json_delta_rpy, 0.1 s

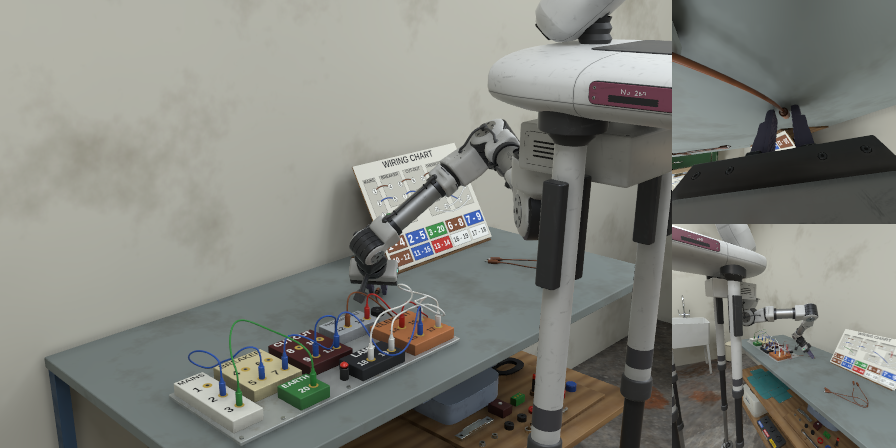R 768 -101 16, 41 -55 -73, 81 59 0, 21. Base. Camera -550 1242 772, 70 -64 -30, -68 -73 -2

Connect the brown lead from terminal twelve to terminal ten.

{"arm": {"grip": 0.00}}
